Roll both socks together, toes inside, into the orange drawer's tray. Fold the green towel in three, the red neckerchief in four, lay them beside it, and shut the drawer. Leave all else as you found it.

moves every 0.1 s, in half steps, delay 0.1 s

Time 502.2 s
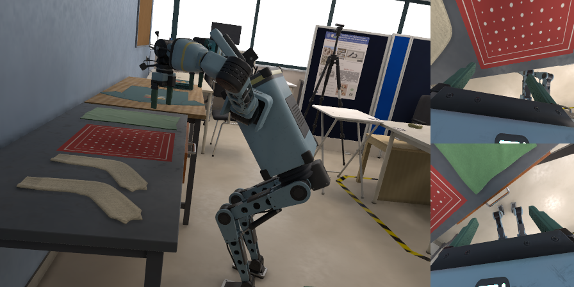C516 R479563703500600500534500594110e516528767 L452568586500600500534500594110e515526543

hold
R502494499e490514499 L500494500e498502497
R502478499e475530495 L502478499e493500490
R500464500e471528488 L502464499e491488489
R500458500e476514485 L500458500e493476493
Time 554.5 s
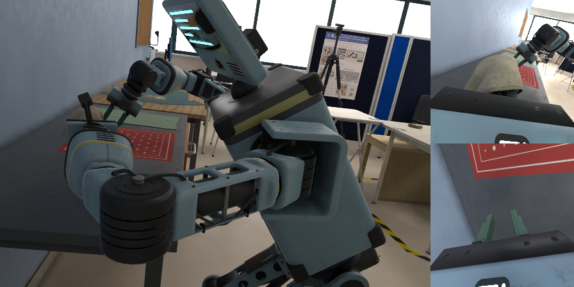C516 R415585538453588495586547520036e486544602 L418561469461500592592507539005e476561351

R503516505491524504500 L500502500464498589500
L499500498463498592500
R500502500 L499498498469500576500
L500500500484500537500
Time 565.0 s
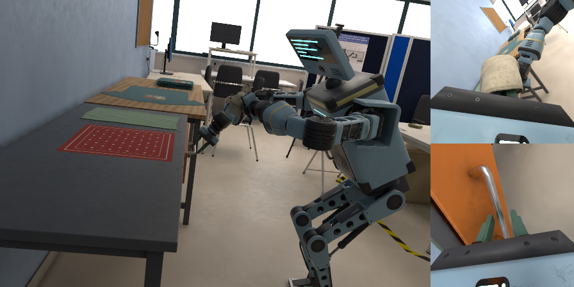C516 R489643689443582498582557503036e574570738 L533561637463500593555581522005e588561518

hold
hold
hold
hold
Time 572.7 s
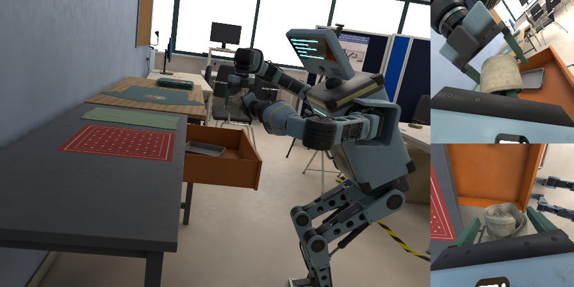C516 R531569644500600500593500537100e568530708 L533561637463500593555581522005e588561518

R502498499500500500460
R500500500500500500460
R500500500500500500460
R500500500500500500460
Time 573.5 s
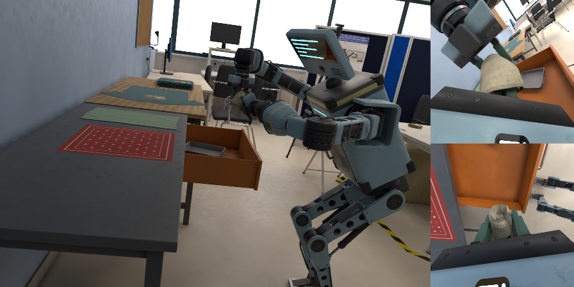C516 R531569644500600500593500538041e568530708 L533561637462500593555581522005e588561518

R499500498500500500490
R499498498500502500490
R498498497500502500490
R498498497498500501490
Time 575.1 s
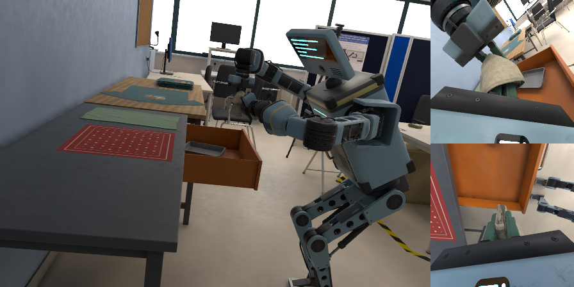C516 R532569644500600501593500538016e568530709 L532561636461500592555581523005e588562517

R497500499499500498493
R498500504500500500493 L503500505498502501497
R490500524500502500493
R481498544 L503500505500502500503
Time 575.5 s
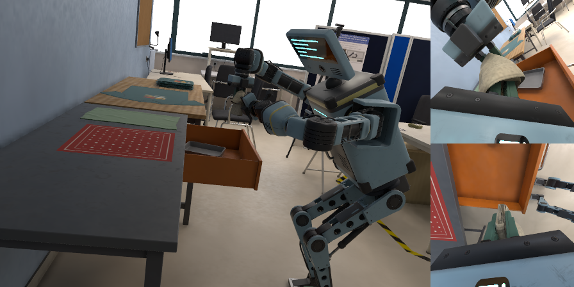C516 R531569644500600500593500538014e568530709 L532561637462501592555581522007e588561518

R473500557e507500536
R472502562
R477500556500500500500 L501500497499500503497
R478500553
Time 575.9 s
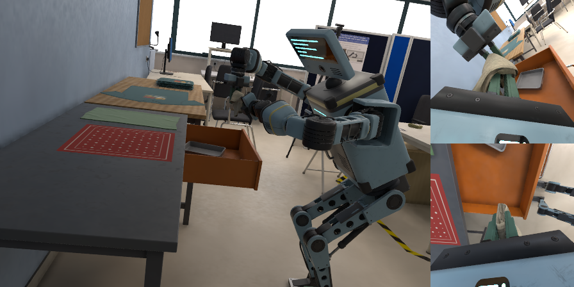C516 R527569655500600500593500537013e569531716 L533561637462501593555580522010e588561518

R476500554 L500500500500500500506
R479500551
R488500532
hold
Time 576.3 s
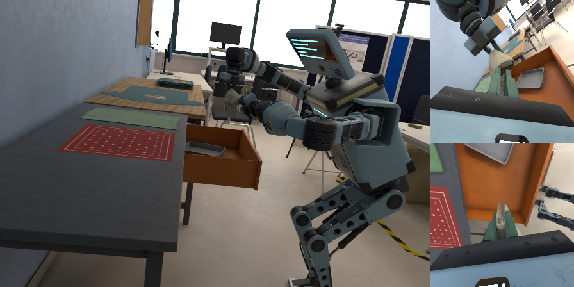C516 R522569667500600500593500537013e571532723 L533561637462500593554581522009e588562518

hold
hold
hold
hold
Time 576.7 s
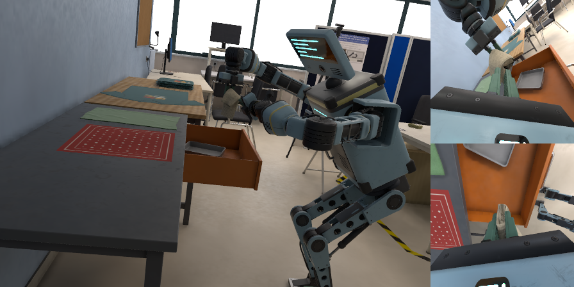C516 R522569668500600500593500537013e571533723 L533561637462500593555581522009e588561518

hold
hold
hold
hold
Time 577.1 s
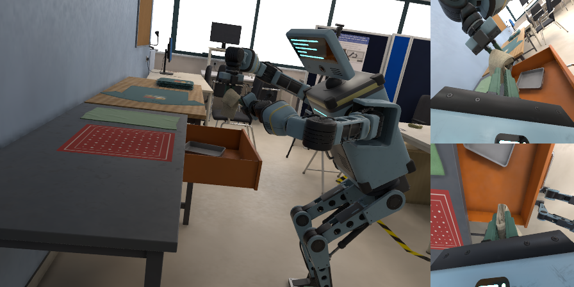C516 R522569668500600500593500537013e571533723 L533561637462500593555581522009e588561518

hold
hold
hold
hold
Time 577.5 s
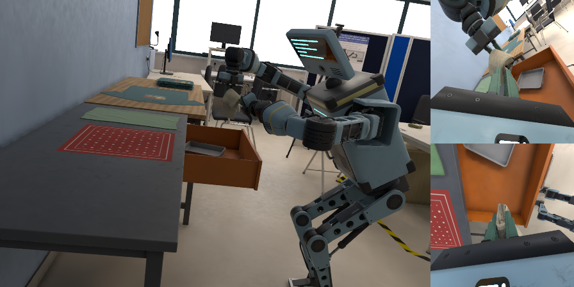C516 R522569668500600500593500537013e571533723 L533561637462500593555581522009e588561518

hold
hold
hold
hold
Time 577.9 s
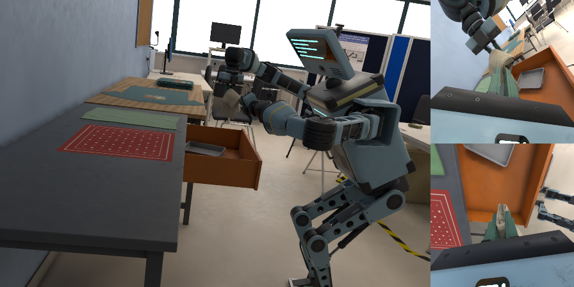C516 R522569668500600500593500537013e571533723 L533561637462500593555581522009e588561518

hold
hold
hold
hold
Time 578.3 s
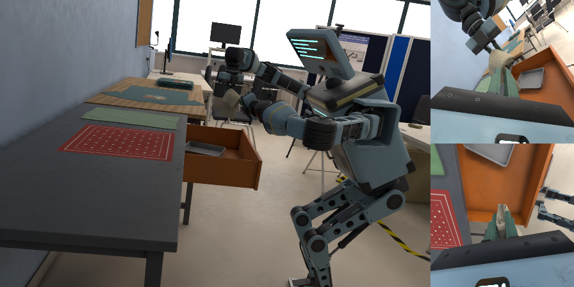C516 R522569668500600500593500537013e571533723 L533561637462500593555581522009e588561518

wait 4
B500499500
B501495500
B503489500
B503486500
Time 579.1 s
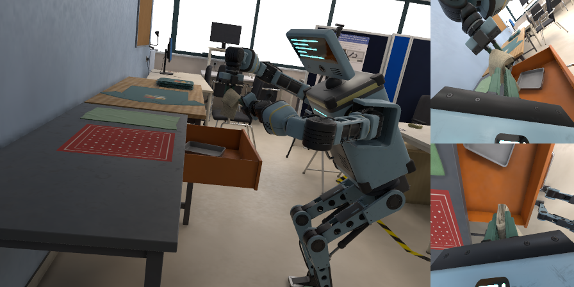C516 R521569668500600500593500537013e571533724 L533561637462500593554581522009e588561519

B502490500
hold
hold
B500500500
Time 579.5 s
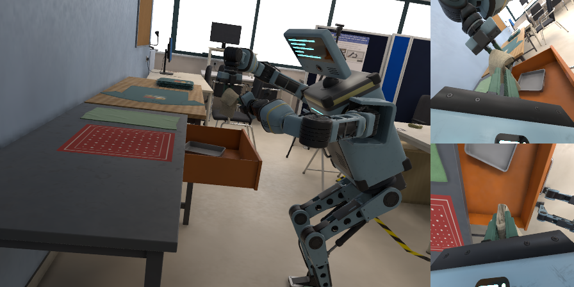C516 R520569673500600500593500537013e569533728 L531561643462501593555581522009e587561523

B501498500
B501497500
B501497500
B501497500
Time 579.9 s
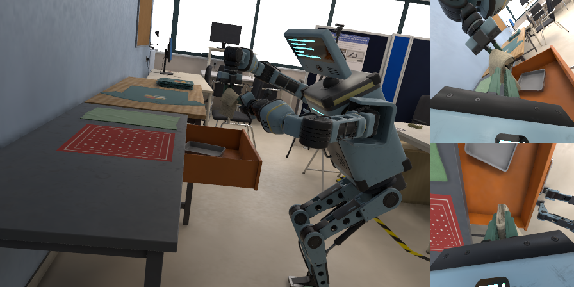C516 R520569674500600500593500537013e569533729 L531561643462500593555581522009e587561523

B501496500
B501495499
B501494499
B501494500
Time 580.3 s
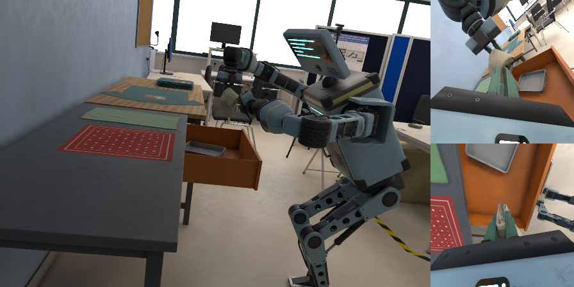C516 R520569675500600500593500537013e569533730 L531561644462500593555581522009e586561525

B501494500
B501493500
B502492500
B502492500
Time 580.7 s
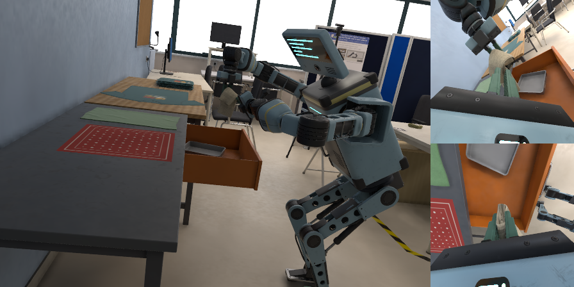C516 R519569678500600500593500537013e568533733 L530561647463500593555581522009e585561528

B502492500
B502492500
B502491500
B502491500
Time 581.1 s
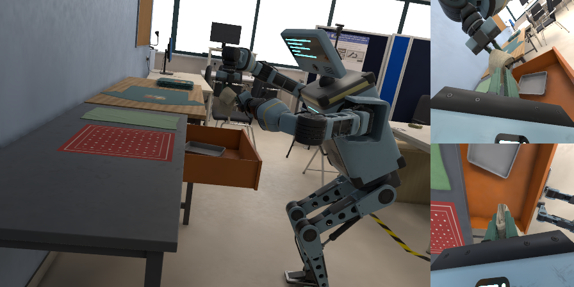C516 R518569682500600500593500537013e567533737 L529561651463500593555581522009e584561531

B502490500
B502490500
B502490500
B502490500
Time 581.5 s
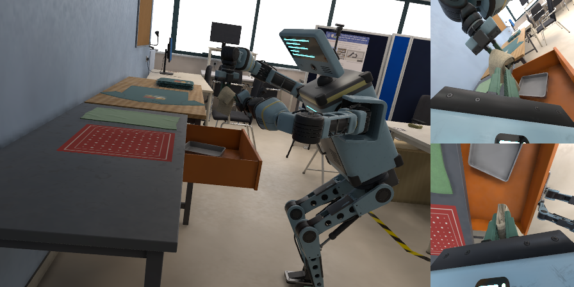C516 R517569686500600500593500537013e566533741 L528561655463500593555581522009e583561536

B502490499
B503490499
B503489500
B502489500
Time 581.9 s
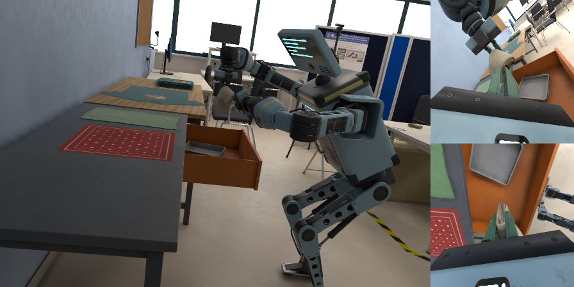C516 R516569690500600500593500537013e565533746 L527561660463500593555581522009e582561540

B502489500
B502490500
B502490500
B503489500
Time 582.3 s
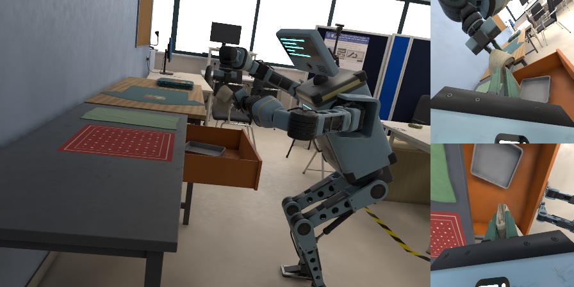C516 R515569695500600500593500537013e564533750 L526561664463500593555581522009e581561545

B503489500
B502490500
B502490499
B502490500
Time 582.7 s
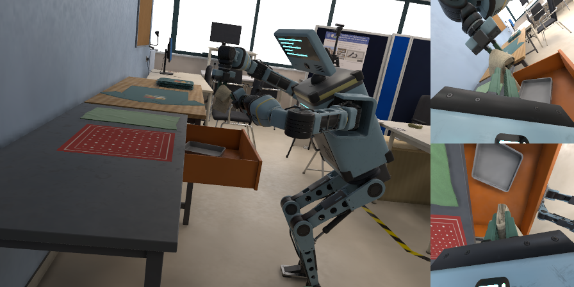C516 R513569700500600500593500537013e563533755 L524561669463500593555581522009e579561549

B502491500
B502491500
B502491500
B502492500
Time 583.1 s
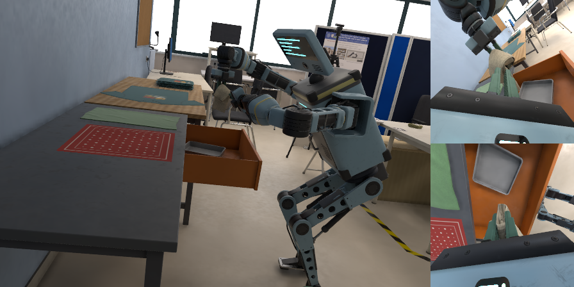C516 R512569704500600500593500537013e562533759 L523561673463500593555581522009e578561554

B502492500
B502492500
B501493500
B501493499
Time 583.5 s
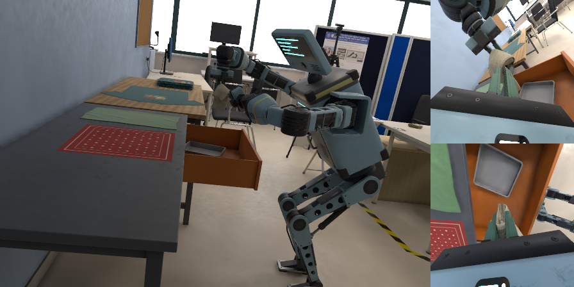C516 R511569708500600500593500537013e561533763 L522561677463500593555581522009e577561557

B501494499
B502494500
L500500500 B502495500
B501496500
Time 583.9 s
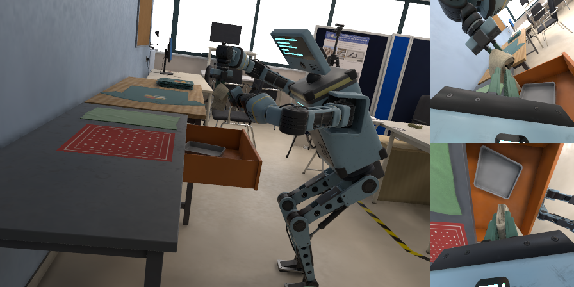C516 R511569711500600500593500537013e560533766 L522561680463500593555581522009e576561560

B500496500
B500496500
B501497500
B501498500
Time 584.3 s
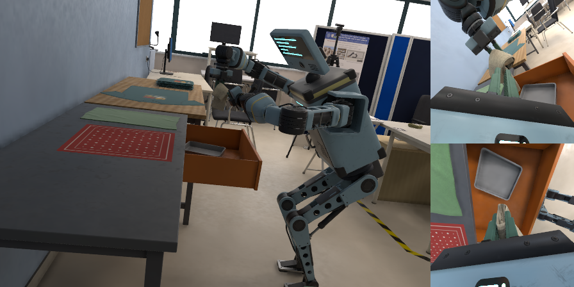C516 R511569712500600500593500537013e560533767 L522561682463500593555581522009e576561562

B501498500
hold
hold
B500497500
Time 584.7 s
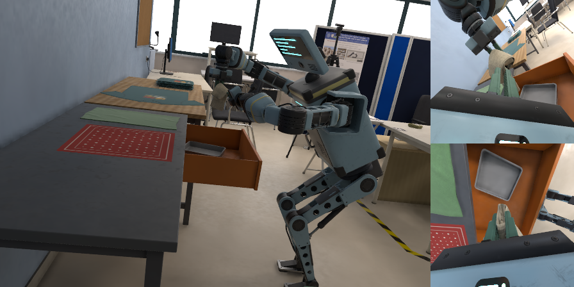C516 R510569713500600500593500537013e559533768 L521561682463500593555581522009e576561563

B501492500
B502490500
B502493500
hold
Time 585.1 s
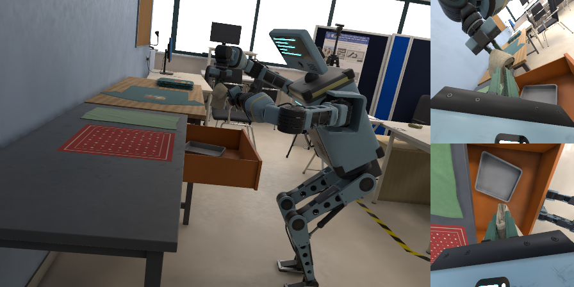C516 R510569716500600500593500537013e559532771 L521561685463500593555581522009e575561565

R501498494
hold
hold
hold
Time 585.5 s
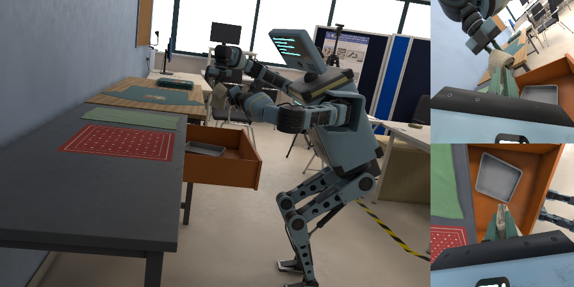C516 R509569716500600500593500537013e559532771 L520561685463500593555581522009e575561566

hold
hold
hold
hold
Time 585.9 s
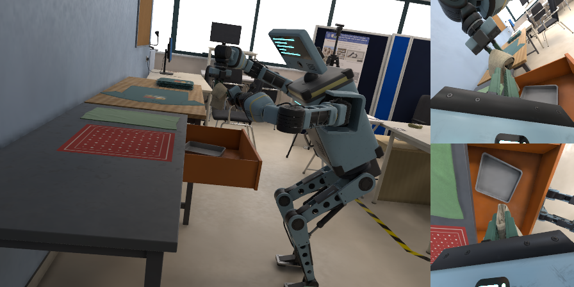C516 R509569716500600500593500537013e559532771 L520561685463500593555581522009e575561566

hold
hold
hold
hold
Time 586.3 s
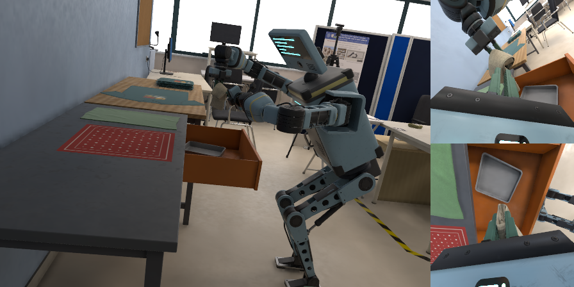C516 R509569716500600500593500537013e559532771 L520561686463500593555581522009e575561566

hold
hold
hold
hold
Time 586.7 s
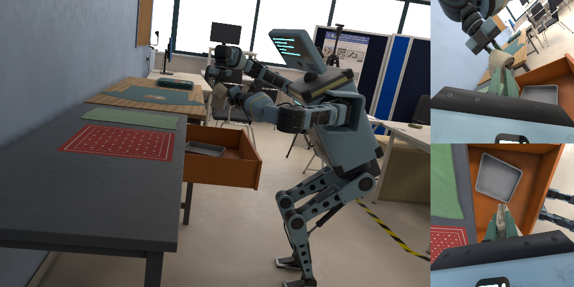C516 R509569716500600500593500537013e559532771 L520561686463500593555581522009e575561566

hold
hold
hold
hold
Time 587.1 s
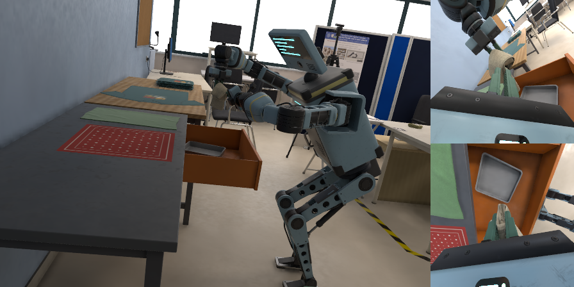C516 R509569716500600500593500537013e559532771 L520561686463500593555581522009e575561566

hold
hold
hold
hold
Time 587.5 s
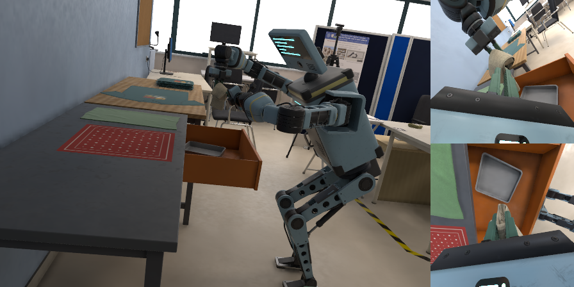C516 R509569716500600500593500537013e559532771 L520561686463500593555581522009e575561566

hold
R506534527500512500500 L500500500515500458500
R512570554501522502500 L500500500532500416500
R514586568498526501500 L499500503538500402500
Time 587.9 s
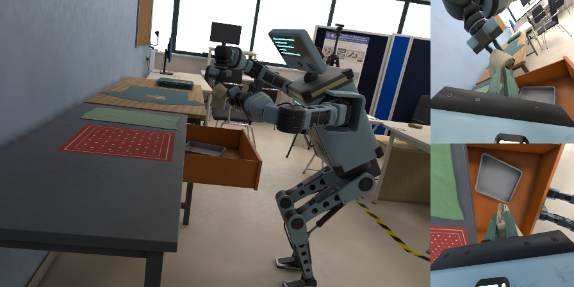C516 R510572718500600500594500534013e559534774 L520561685463500593564572525009e575561566

R514586563498526501500 L501500502538500402500
R512588557498524501500e526536560 L500500500538500402500
R510588551499520503500 L499500498538500402500
R507592546499518503500 L500500500538498402500
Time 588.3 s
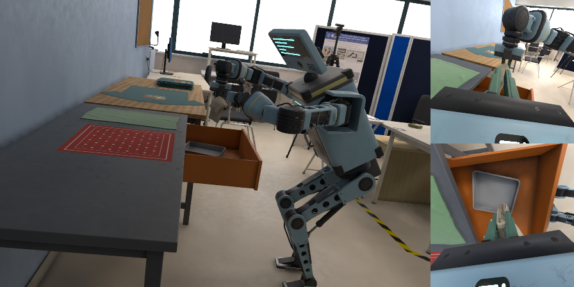C516 R513591732499600500599501516013e564543789 L520561686463500593593501537009e575562566

R505598535499516503500 L500500500538498402500
R503600522499510503500 L500502500537500405500
R501602512499506503500e503542508 L500498500537500405500
R496600505501502504500e501538502 L500500500537500405500
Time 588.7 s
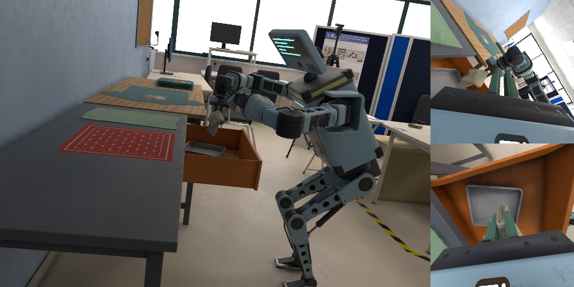C516 R515612740496600500600504505013e568554796 L520561686463501593564428526009e575567566

R491596501e496538493 L502500499538500402500
R483584499499500503500 L500500500538500402500
R473576499499502503500 L500500500540500401500
R455556497501502504500 L499498498539498404500
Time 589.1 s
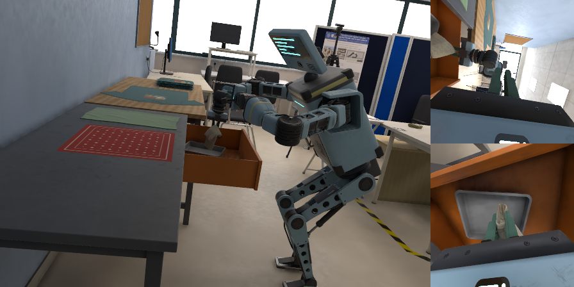C516 R513633740495600500600505504013e567562795 L520561686463501593497400500009e576574567

R441542499 L500500500538498402500
R442540496499500503500 L500500500538500402500
R453542498 L500500500538500402500e503522508
R483542499 L500500500538500402500
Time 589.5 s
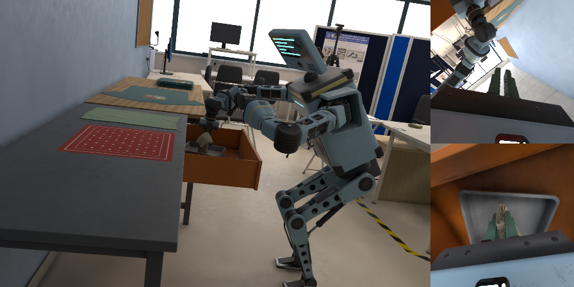C516 R502644740493600500600507504013e562569787 L520561686463501593431432473009e576581570

R510538501 L500498500540500401500
R514524500e504504507 L500500500538498402500
R506508501500500500519 L499500498538498402500
R500496500 L499500498539500404500e501518509
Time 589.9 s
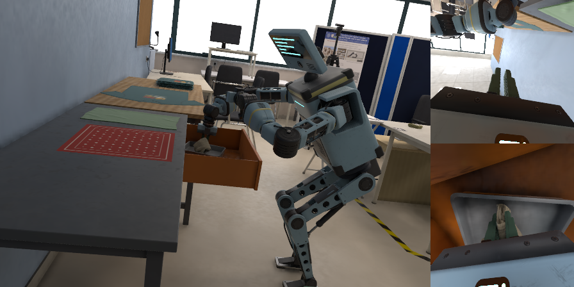C516 R501652740492600500600508504013e562572785 L520561686463501593407506463009e577586572

R500492500500500500529 L500500500538500402500
R500486500 L500498500540500401500
R500478500 L500500500538500402500
R503452501 L500500500538500402500
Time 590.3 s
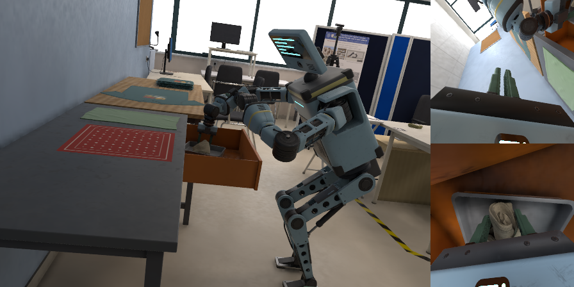C516 R501651740492600500600508504054e562571785 L520561686463500593439576476009e577591574

R506426501 L500500500539498399500e502518511
R509408499 L500500500538500402500
R509404499e506450516 L500498500535500409500
R504438499 L500500500523500441500
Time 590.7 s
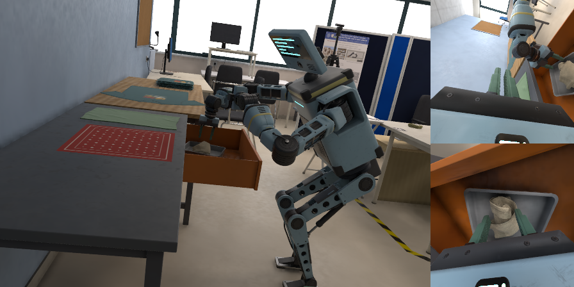C516 R502636740492600500600508504054e563565789 L520561686463500593508600503009e578596577

L500500500
hold
hold
R500500500
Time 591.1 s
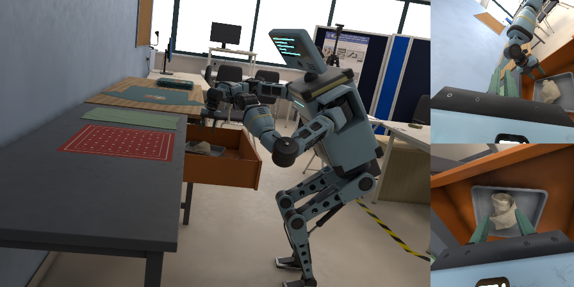C516 R502628740492600500600508504054e563560790 L520561686463500593533593513009e579597578

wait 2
R500500500 L501496502502500499500
L502492503504502495500
L504490507506504494500e494494499
L504486507507506493500e493490497
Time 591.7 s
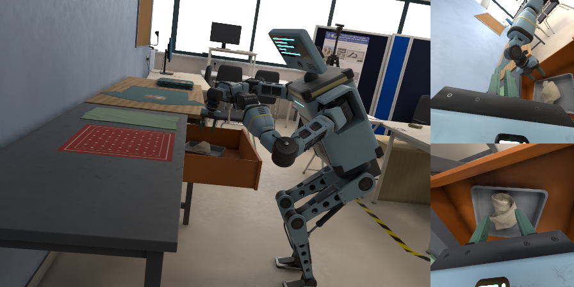C516 R503628740492600500600508504054e563560790 L521560686464499593535593514009e578597578

L506482508509506492500e494492502
L507478510512506489500e493492504
L508476512514508488500e492490503
L508472512515510487500e489488505
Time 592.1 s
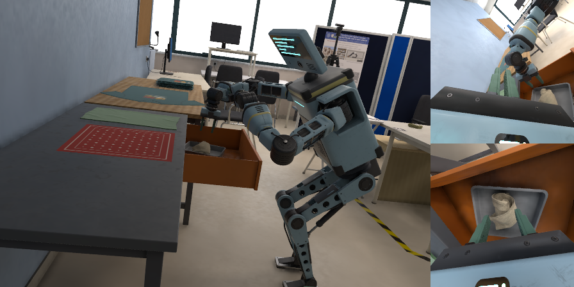C516 R502628740492600500600508504054e563560790 L522557688467495594541589519009e577595579

L508468512518510483500e489488505
L506466513518510481500e489486505
L505462511520510479500e487484506
L502462511522510478500e487484506
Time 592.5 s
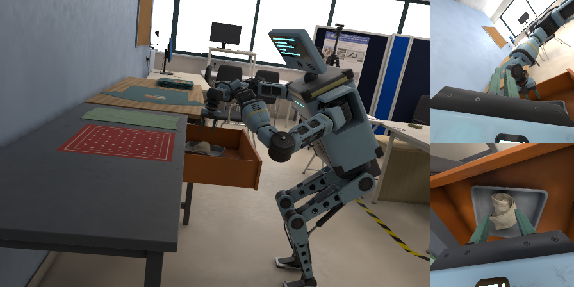C516 R503628740492600500600508504054e563560790 L523550691473486595554580527009e574592580

L502458511520510477500e486482507
L498454508521510474500e485480510
L494456509523510470500e485478510
L490454507524510467500e485476510
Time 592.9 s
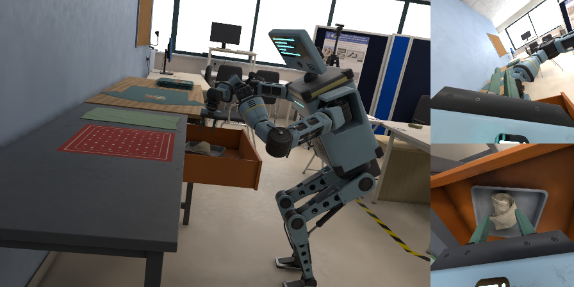C516 R503628740492600500600508504054e563560790 L524541693477475594569564534009e571588581

L484454506524508467500e483474511
L480456506524508464500e485474510
L477458506522508461500e485472510
L472462505521506459500e485470510
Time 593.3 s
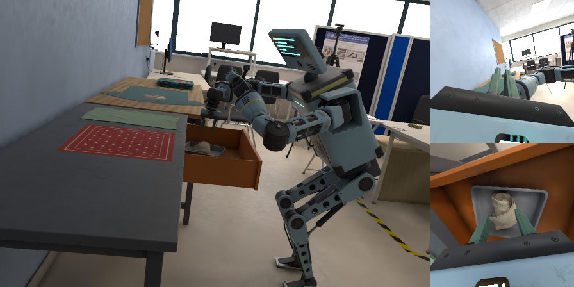C516 R503628740492600500600508504054e563560790 L520531694475464590585537538009e568583584

L466466503523504458500e485470510
L462470504522502457500
L460474505519502456500
L456478506518500454500
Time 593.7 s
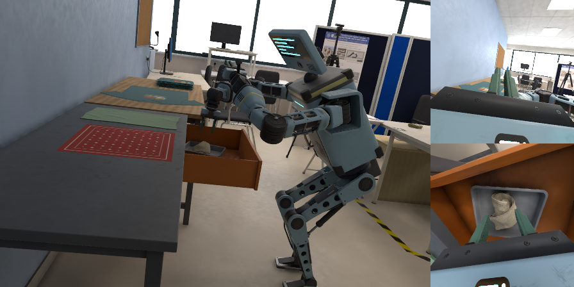C516 R503628740492600500600508504054e563561790 L513523695466459584592501538009e564576586

L453486505517498450500e489462509
L453490505514496449500e488462515
L454496507513496451500
L453502505511494449500
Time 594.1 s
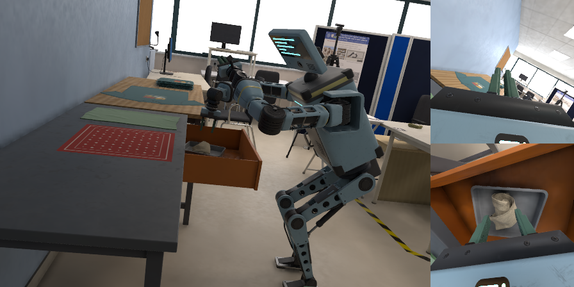C516 R502628740492600500600508504054e563560790 L503519696450463579585464537009e562568589

L456506503509492448500e492452513
L460510505506492448500e493454514
L467518505504492449500
L471522503504490449500
